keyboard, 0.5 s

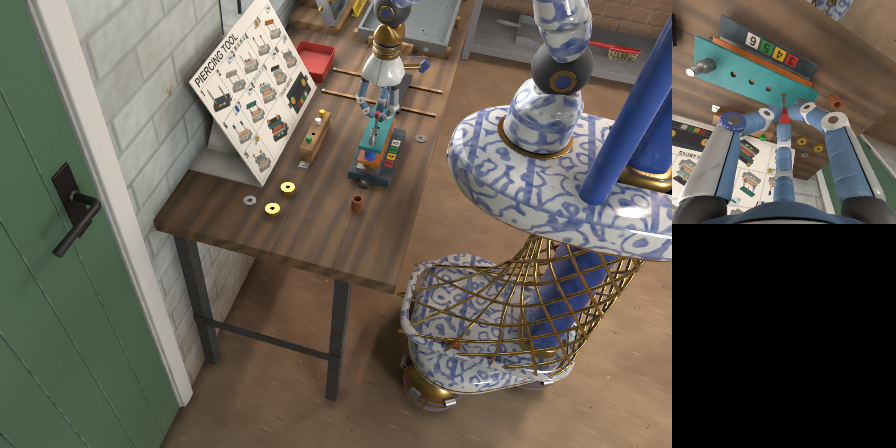R 135 813 1052, -1 100 -3, -36 -3 -93, 10, tips 0 -11 146, 12 7 146, -11 7 146. Base. Camera 1745, 4 75 66, 100 -5 0

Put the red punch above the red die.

> f9 x10
